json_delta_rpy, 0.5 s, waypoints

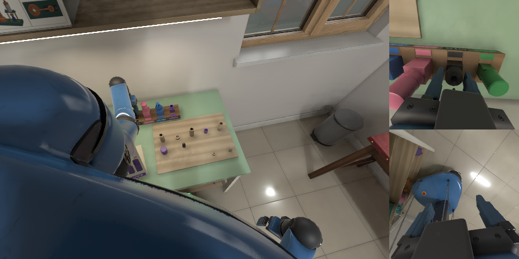R 230 -235 131, 0 0 -100, -8 -100 0, 94. L 420 656 87, 0 -1 -100, -58 82 -1, 44. Base. Head 30 59. Camera 88 34 891, 44 26 -86, 50 -87 0

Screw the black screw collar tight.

{"right": {"position": {"x": 0.3, "y": -0.1, "z": -0.3}, "rotation": {"roll": 0.2, "pitch": -0.7, "yaw": 0.4}}, "left": {"position": {"x": -0.4, "y": -0.4, "z": -0.6}, "rotation": {"roll": 0.0, "pitch": 0.0, "yaw": 5.0}, "grip": 0.29}, "base": {"forward": -0.4, "left": 0.4, "turn_left": 0.0}, "head": {"pan": -0.6, "tilt": 0.0}}
